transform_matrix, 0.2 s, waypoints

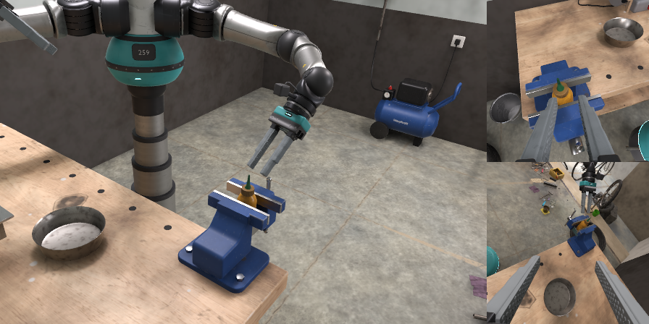R 405 -179 399, 20 74 -64, 92 7 38, 80. L 554 249 181, 38 -61 -70, -84 -54 1, 30. Camera 1312 52 647, -84 18 -50, 18 98 6
right matrix: -0.326 0.924 0.200 0.405 0.666 0.074 0.742 -0.179 0.671 0.375 -0.640 0.399; gripper: 0.080
left matrix: 0.380 -0.841 0.384 0.554 -0.582 -0.540 -0.607 0.249 0.719 0.007 -0.695 0.181; gripper: 0.030

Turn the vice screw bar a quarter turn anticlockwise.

left matrix: 0.367 -0.792 0.489 0.527 -0.467 -0.611 -0.639 0.251 0.805 0.006 -0.594 0.176; gripper: 0.000
